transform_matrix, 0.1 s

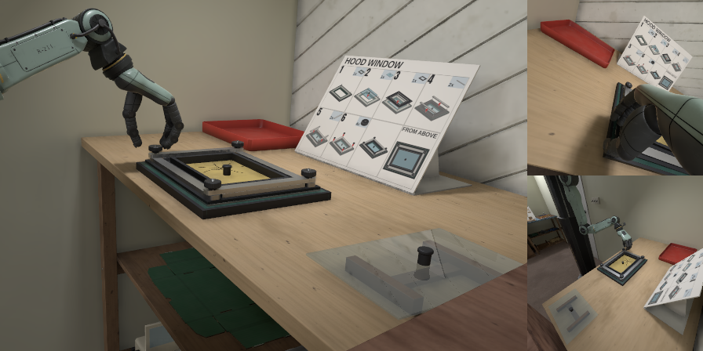R 518 185 63, 0 5 -100, 99 -14 0, 39, tips 19 27 148, 27 85 150, 5 85 150, -16 87 146. Base. Camera 216 -880 283, 47 84 -26, 88 -48 5
matrix: 0.138 0.990 0.003 0.518 0.989 -0.138 0.045 0.185 0.045 -0.003 -0.999 0.063; gripper: 0.039; thumb: 0.019 0.027 0.148; index: 0.027 0.085 0.150; middle: 0.005 0.085 0.150; ring: -0.016 0.087 0.146
base: 0.000 0.000 0.000

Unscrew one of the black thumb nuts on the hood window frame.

matrix: 0.138 0.990 0.002 0.531 0.989 -0.138 0.052 0.158 0.052 -0.005 -0.999 0.064; thumb: 0.020 0.027 0.149; ring: -0.016 0.086 0.145
